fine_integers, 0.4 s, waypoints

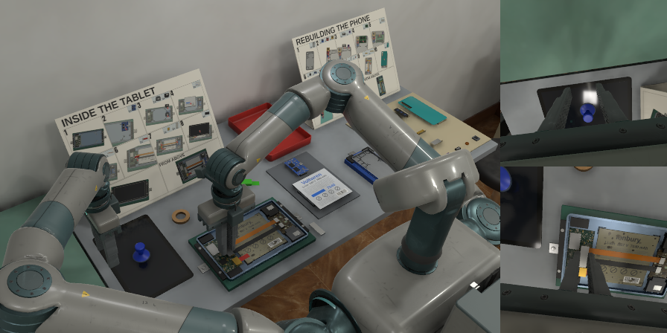R 460 120 39, 0 0 -100, 0 -100 0, 15. L 582 373 69, -1 0 -100, 100 0 -1, 50. Camera -208 574 1022, 59 -46 -66, -59 -81 3
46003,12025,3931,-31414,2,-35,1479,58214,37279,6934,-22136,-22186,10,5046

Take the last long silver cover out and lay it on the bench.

42063,19662,4235,-31413,0,-50,0,58112,37339,6949,-22152,-22181,-15,5046
